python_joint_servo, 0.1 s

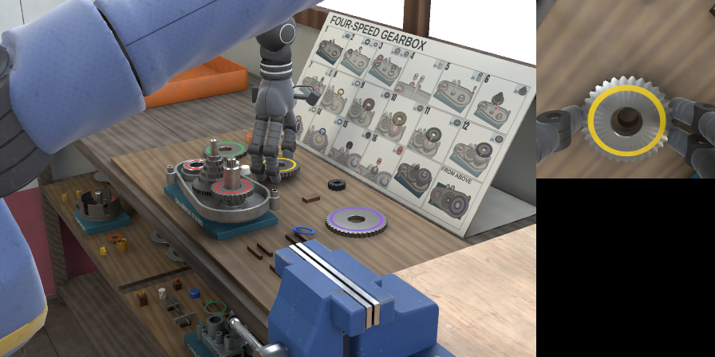R joints 112 25 -118 103 -68 16 -29, 764 -85 38, 0 0 -100, -97 -26 0, 77, tips 0 -50 176, 15 49 178, -15 49 178. Torso joints 549. Base. Camera -299 -922 597, 71 58 -40, 62 -78 -2
arm.servo_j([1.963, 0.433, -2.055, 1.794, -1.190, 0.272, -0.506])
arm.gripper.move(0.077)
arm.move_thumb(0.000, -0.050, 0.176)
arm.move_index(0.015, 0.049, 0.178)
arm.move_middle(-0.015, 0.049, 0.178)
torso.move(0.549)
base.move(0.000, 0.000, 0.000)

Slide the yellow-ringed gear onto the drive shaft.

arm.gripper.move(0.059)
arm.move_thumb(0.000, -0.033, 0.174)
arm.move_index(0.015, 0.036, 0.176)
arm.move_middle(-0.015, 0.036, 0.177)
